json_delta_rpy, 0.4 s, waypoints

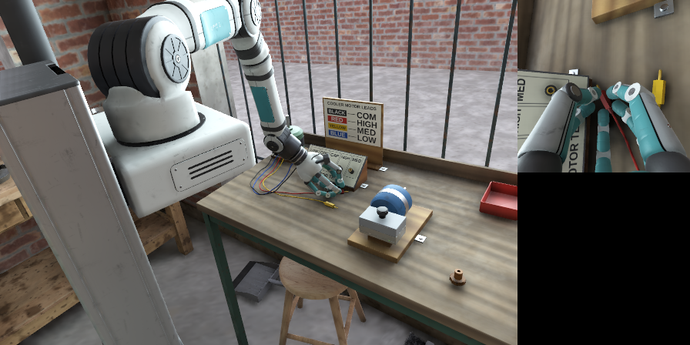R 599 183 25, 48 -46 -75, -52 54 -66, 25, tips 0 -20 147, 19 -6 147, 13 16 147, -13 17 147, -21 -7 147. Base. Camera -92 -560 663, 43 77 -48, 82 -56 -15

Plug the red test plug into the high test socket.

{"arm": {"position": {"x": -3.6, "y": 3.9, "z": -6.4}, "rotation": {"roll": 0.1, "pitch": 0.0, "yaw": 0.1}, "grip": 0.07, "thumb": {"thumb_x": 0.0, "thumb_y": 9.2, "thumb_z": -2.1}, "index": {"index_x": -9.3, "index_y": 3.0, "index_z": -2.0}, "middle": {"middle_x": -6.1, "middle_y": -7.0, "middle_z": -2.0}, "ring": {"ring_x": 6.1, "ring_y": -8.0, "ring_z": -1.9}, "little": {"little_x": 8.4, "little_y": 3.0, "little_z": -1.8}}}
